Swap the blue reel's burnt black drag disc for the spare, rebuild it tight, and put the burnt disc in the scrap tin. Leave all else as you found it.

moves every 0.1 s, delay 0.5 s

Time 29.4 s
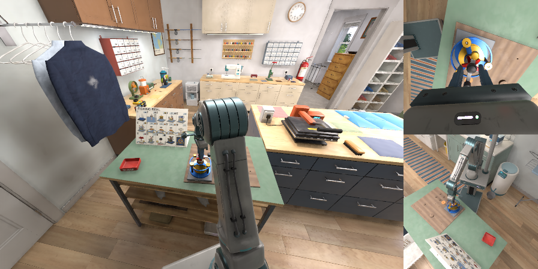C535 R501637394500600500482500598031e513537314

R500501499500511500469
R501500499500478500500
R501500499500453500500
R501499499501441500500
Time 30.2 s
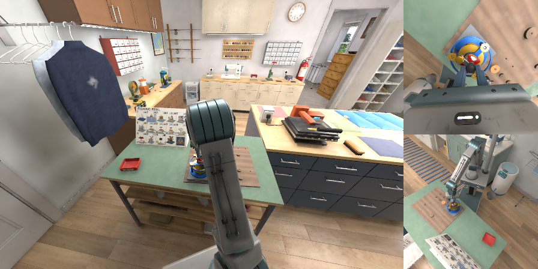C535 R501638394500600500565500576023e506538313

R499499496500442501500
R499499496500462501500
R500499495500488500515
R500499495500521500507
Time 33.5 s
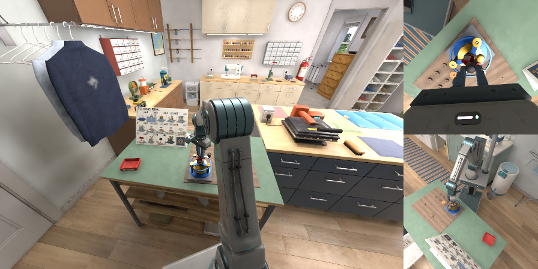C535 R501638394501600501426500567023e516537315

R501500498500505500515
R501500497500526501507
R500500496500548501500
R500500497500560500500
R500500498500561500500
R501501499500561500500
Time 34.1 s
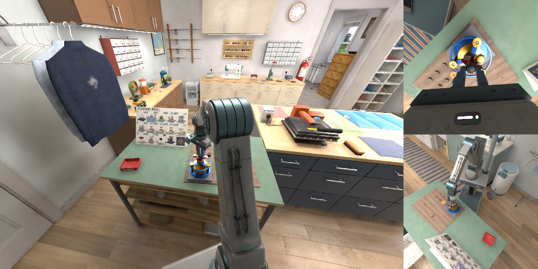C535 R501638395501600501426500567026e516537315

R502501499500562500500
R501501499499562500500
R501501499499558500500e481508507
R501501499500537500500
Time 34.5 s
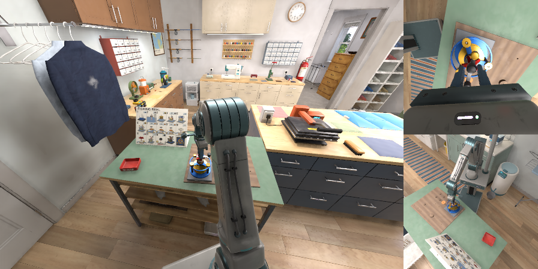C535 R501637394500600501482499598030e513537314

R501500499501511500470
R501500499500478500500
R501500498500453500500
R501499498500441500500
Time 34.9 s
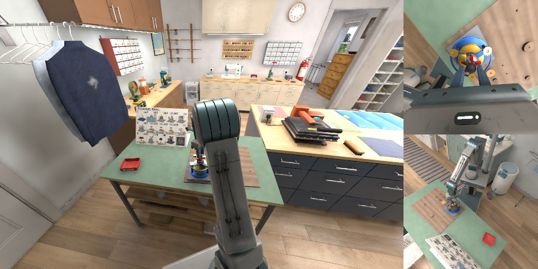C535 R501638394500600500564500577030e509537313

R501499498500438500500
R501499497500438500500
R500499497500438500500
R500499497500438500500
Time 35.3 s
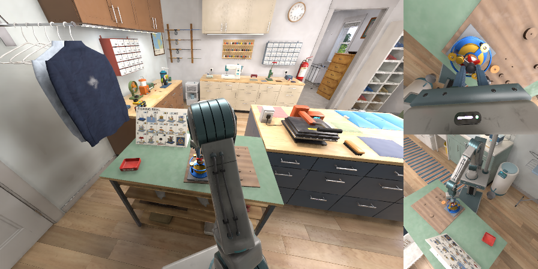C535 R501638394501600500565499576024e506538313

R500499496500442500500
R501499496500462501500
R501499496500488501514
R501499496500521501506e490505506
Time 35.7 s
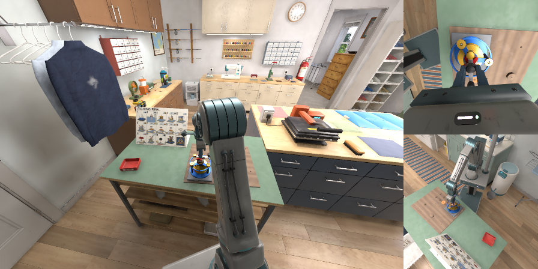C535 R501638394501600501484500599024e512537314

R501499496500546500500
R500500498500559500500
R501501499499562500500
R501501499500562500500
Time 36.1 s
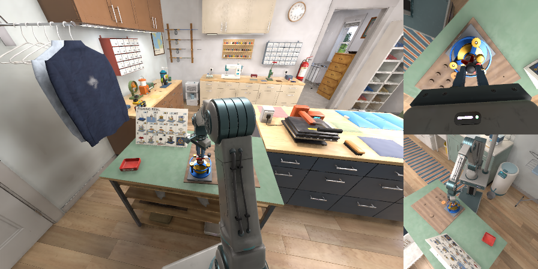C535 R501638394501600501427500569024e517537315

R501501499500562500500
R501501499500562500500
R501501499500558500500
R501501499500537500500
